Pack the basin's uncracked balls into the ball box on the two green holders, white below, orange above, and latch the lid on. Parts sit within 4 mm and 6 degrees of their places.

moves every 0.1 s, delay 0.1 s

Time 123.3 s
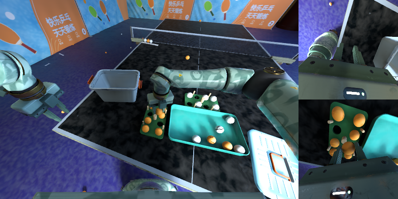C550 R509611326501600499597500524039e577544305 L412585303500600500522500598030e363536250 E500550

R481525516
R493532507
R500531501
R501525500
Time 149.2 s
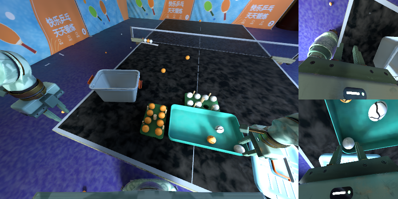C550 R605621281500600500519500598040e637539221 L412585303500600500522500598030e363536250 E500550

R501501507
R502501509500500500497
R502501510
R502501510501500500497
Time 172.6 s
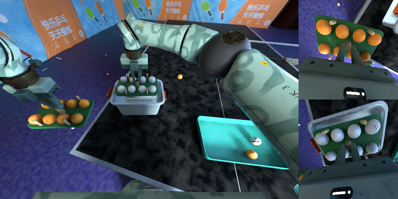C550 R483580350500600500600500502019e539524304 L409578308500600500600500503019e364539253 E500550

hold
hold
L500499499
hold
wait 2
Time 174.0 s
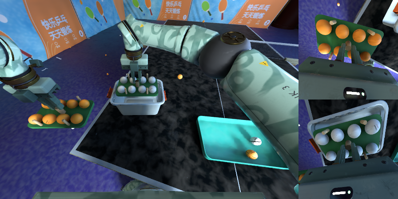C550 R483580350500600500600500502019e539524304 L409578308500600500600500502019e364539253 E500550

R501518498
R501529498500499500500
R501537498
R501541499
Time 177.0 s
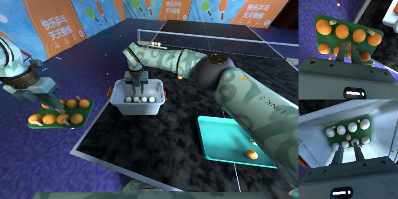C550 R483598350500600501600500503032e540534305 L409578308500600500600500502019e364539253 E500550

R517454492 L505499501
R531468485 L512499506
R543482480 L524499513
R549493478e561496500 L535499519
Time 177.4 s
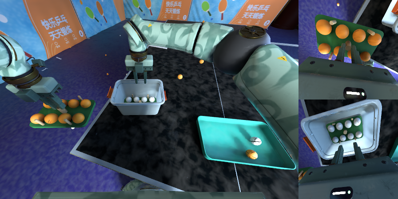C550 R491579347500600501600500503032e551521306 L411578309500600500600500502019e365539256 E500550

R551499477e560501496 L541499522
R550501477e557500491 L544499524
R550501476 L545499524
R551502476 L545500524
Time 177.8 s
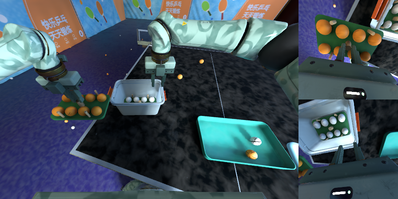C550 R511577337500600501600500503032e576520304 L427578318500600499600500502019e374542273 E500550

R551502476 L544500524501500499500
R551502476 L544499525
R551501476 L545499524
R551502476 L545499524
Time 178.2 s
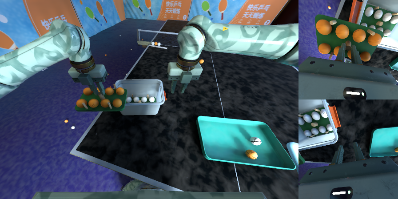C550 R533577327500600501600500503032e598520295 L446579329500600499600500502019e389542289 E500550

R550502476 L545500525
R549501477 L545500525
R544501479 L544499524e547503520
R534501484 L543499524
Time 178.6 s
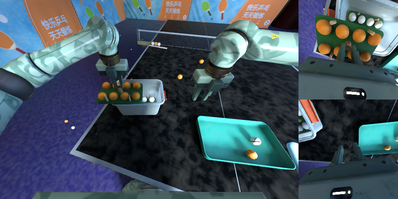C550 R554577317500600501600500503032e616521281 L466579340500600499600500502019e407541301 E500550

R520501490 L537500521
R508501496 L527500516
L516500509
R500500499 L507501504
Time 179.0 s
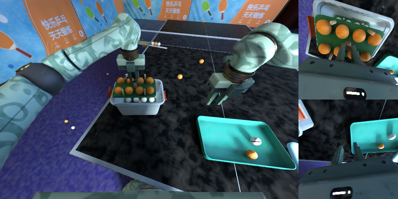C550 R563578313500600500600500503032e623522272 L481579348500600500600500502019e425542306 E500550

L501502501
L500502500
hold
hold
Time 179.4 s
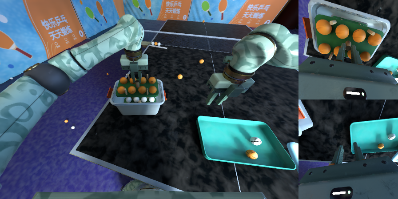C550 R563578313500600500600500503032e623522272 L483580350500600500600500502019e428542306 E500550

hold
hold
L499507501
L499517501
L499528501
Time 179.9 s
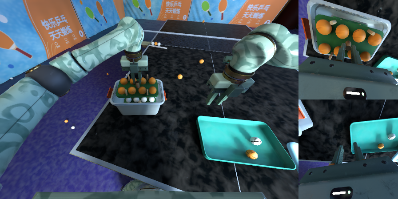C550 R563578313500600500600500503032e623522272 L483582350500600500600500502019e428543306 E500550

L499534500
L499538499
L500538499
L500532500
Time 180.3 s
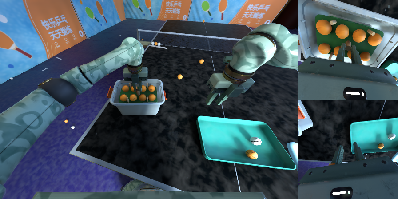C550 R563578313500600500600500503032e623522272 L483598350500600500600500502019e428553304 E500550

L500523500
L500515499
L500510499
L500506499
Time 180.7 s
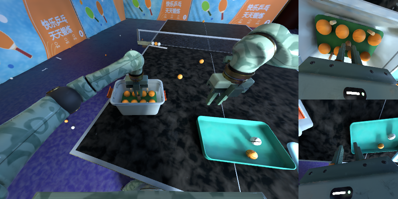C550 R563578313500600500600500503032e623522272 L483608350500600500600500502019e429560303 E500550

L500502500
L500500500
hold
L500501499
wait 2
R509501495500501500540 L500501499500499499513
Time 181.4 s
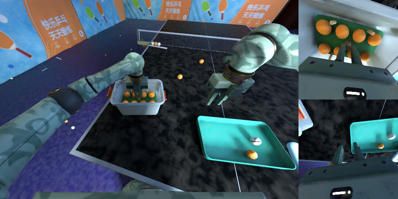C550 R563578313500600500600500503032e623522272 L483609351499600500600501502019e429561302 E500550

R520503490500502500540 L500499499
R533506483500503500538 L500490499500500500500
R542509479500504500500 L500478500
R547510476500504500500 L500464499
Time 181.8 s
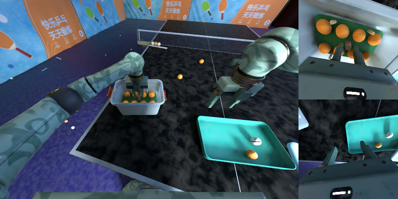C550 R571579309500600500600500500072e628525264 L483607350500600500600500503032e429560302 E500550

R548510475500504499500 L499453499
R548510475500504499500 L496448498
R548511475500504499500 L492449495
R548511475500504499500 L480460487
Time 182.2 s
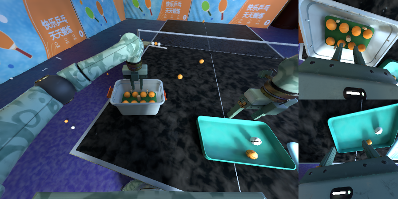C550 R591584299500600500600500494082e636532242 L482589350500600501600500503032e427549305 E500550

R548510475500504499500 L466473480
R548510475499504499500e496517456 L456487475
R548510475499505499500e495515459 L453496473
R548510475500505499500e492513463 L453501472
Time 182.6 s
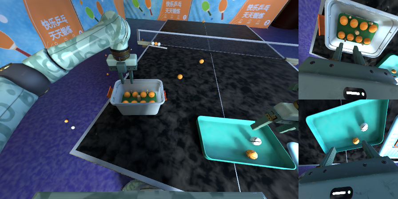C550 R612589289500600500599500488082e637540221 L470577343500600501600500503032e412540303 E500550

R549510475500504499500 L453502472
R549510475500504499500 L452501472
R549510475500504499500 L452502472e458504468
R549510476500504499500 L453502473e460504465
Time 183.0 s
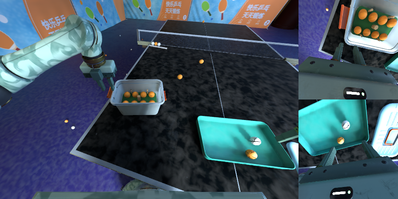C550 R632594278500600500598501482082e633544206 L450577332500600501600500503032e392541292 E500550

R549510476499505499500 L453502473e463502462
R549510476499505499500 L452501472
R549510475500504499500e497499492 L452501472
R549510476500504499500e499502497 L453502473
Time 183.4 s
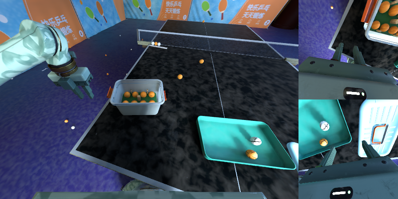C550 R653598268499600500597500475082e631544199 L430577320501600501600499503032e375542275 E500550

R549510476500504499500e501502502 L456502475
R549510476500504499500e503500506 L464501480
R549510476500504499500e505500509 L475501485
R549510477500504499500e506499515 L487500492
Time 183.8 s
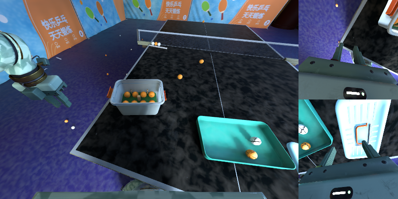C550 R673603257499600500595501469082e631545199 L412578310501600500600499503032e365540257 E500550

R548512477500504499500e507499521
R545519479500504499500e508502527 L499500500500500501500
R539525482500503499500e509504533
R528525487e505507529
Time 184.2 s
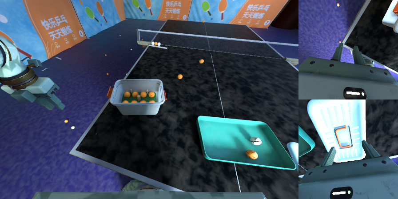C550 R693609247499600500593502464082e634545207 L408578308500600500600500503032e364539253 E500550

R517520493500501498500
R508511498
R504503500
R502500500
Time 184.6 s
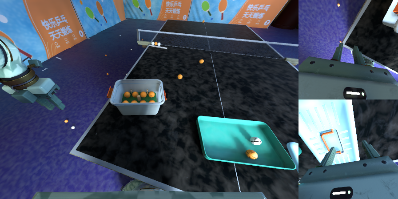C550 R701618243499600501592501462082e635547217 L408578308500600500600500503032e364539253 E500550

R501500500
hold
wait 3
L500500500
hold
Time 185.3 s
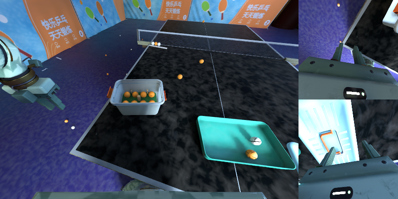C550 R701618244500600501592500462082e636547217 L408578308500600500600500503032e364539253 E500550

L499500500
hold
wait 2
R499508500
R498516500
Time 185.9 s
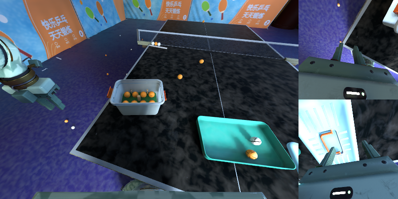C550 R701618244500600501592500462082e636547217 L408578308500600500600500503032e364539253 E500550

R499520500500501500500
R499520500
R500518499e497517508
R500515499e495522507
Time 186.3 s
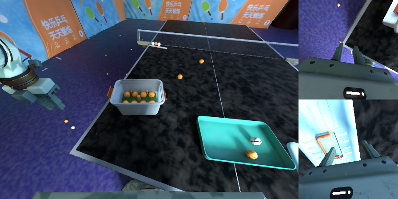C550 R701626244500600500592500461082e635551220 L408578308500600500600500503032e364539253 E500550

R499510500e496515504
hold
L500500500
R500499500499500500495
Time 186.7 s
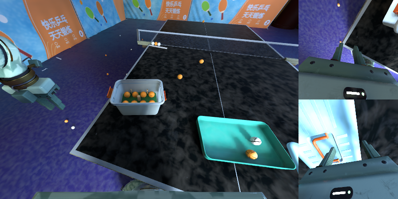C550 R701631244500600501592500461082e634557222 L408578308500600500600500503032e364539253 E500550

R500500500
R500500500500500500495
hold
R500500499500500500495
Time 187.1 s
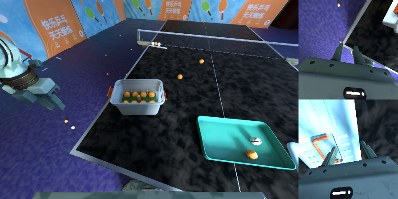C550 R701631244500600500592500461072e634557222 L408578308500600500600500503032e364539253 E500550

hold
R500500500500500500495
hold
hold
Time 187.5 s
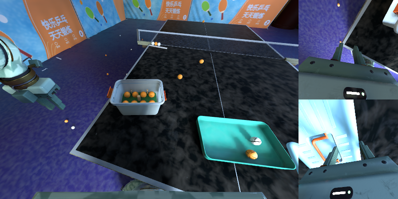C550 R701631244500600500592500461065e634557223 L408578308500600500600500503032e364539253 E500550

hold
R500500500500500500495
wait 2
R500489499
R500477499
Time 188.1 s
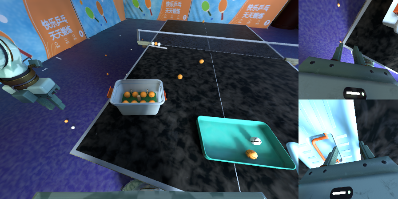C550 R701631244500600500592500461065e634557223 L408578308500600500600500503032e364539253 E500550

R499462500
R499451501
R499445500e501480485
R499445500
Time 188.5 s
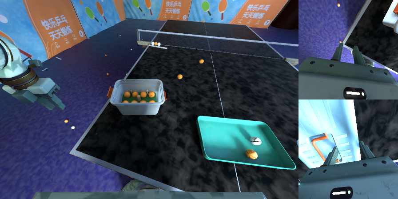C550 R701616244500600500592500461065e635549215 L408578308500600500600500503032e364539253 E500550

R497445502
R493447505500502500500
R483452512500505500500
R474460519500507501500
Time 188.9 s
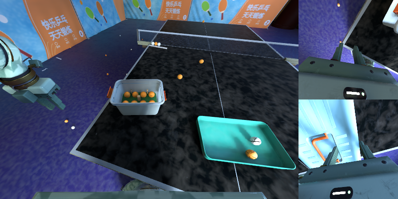C550 R699593245501600500592499460065e635541211 L408578308500600500600500503032e364539253 E500550

R465473525500509501500
R459485529501511501500
R455493532501513501500e497500491
R454497533501513501500e499503497
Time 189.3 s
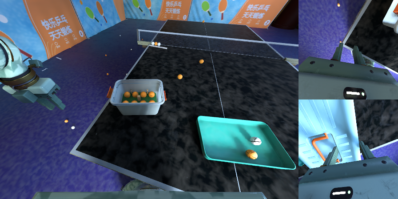C550 R686580255501600500586499449065e634538205 L408578308500600500600500503032e364539253 E500550

R454499533501513502500
R455499533501513502500
R455500533500513501500
R454499533501513501500
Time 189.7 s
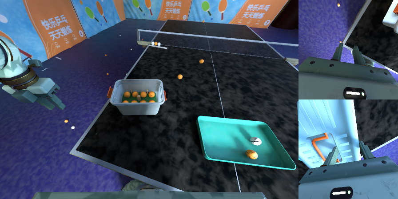C550 R667579268501600500574499433065e634539205 L408578308500600500600500503032e364539253 E500550

R454499533501513501500e505506518
R454499534501513501500e505505523 Le500502500
R455499534501513501500e504502526
R455498533501513502500
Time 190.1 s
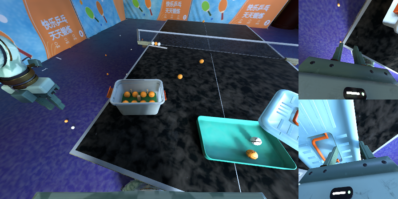C550 R647579282501600500560499420065e635540213 L408578308500600500600500503032e364539253 E500550

R454498533501512502500
R454498534501512501500
R455498534501513501500
R455498533501513501500
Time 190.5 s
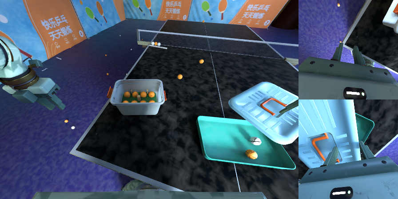C550 R628579296501600500544499410065e637538226 L408578308500600500600500503032e364540253 E500550

R454498533501513501500
R454498533501513501500
R455498534500513501500
R455498534500513501500e487483547
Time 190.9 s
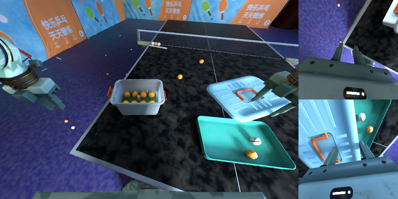C550 R609578310501600500526500403065e636531244 L408578308500600500600500503032e364540253 E500550

R455498533501512501500e482485546
R457497531502511500500e482488540
R466497525501509500500
R476498518501507501500
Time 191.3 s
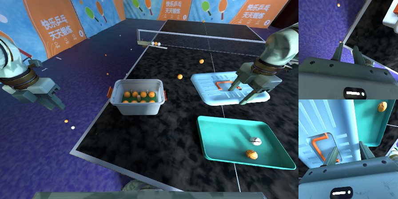C550 R590578324501600499509499400065e629525263 L408578308500600500600500503032e364540253 E500550

R487499510501504501500
R496498504
hold
R500499500
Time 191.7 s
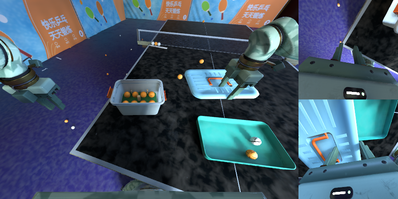C550 R584578329500600500502500400065e625524270 L408578308500600500600500503032e364540253 E500550

hold
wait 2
R490500500 L504500505500494500500
R478501501 L508501512500488500500
R464502502 L510502516500484500500
